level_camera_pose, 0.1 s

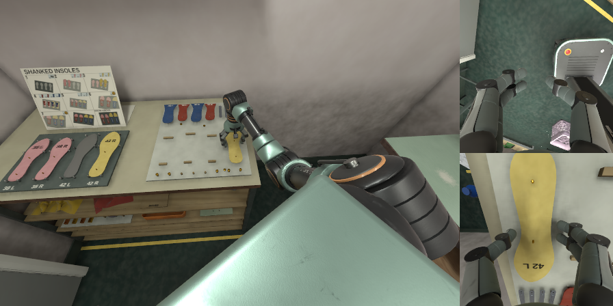R 18 631 557, 0 100 0, -99 0 -13, 65, tips 0 -42 146, 12 40 146, -12 40 146. L -326 738 -121, -9 99 -10, 86 12 49, 30, tips 0 24 145, 12 -23 147, -12 -23 147. Base. Head -36 52. Camera 1512, 0 79 61, 100 0 0
R505658389500600500401500487065t500500500i500500500m500500500 L418685220491599490586512549030t500500500i500500500m500500500 B500500500 E500500

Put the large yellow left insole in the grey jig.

R504661390500600500401500487065t500501500
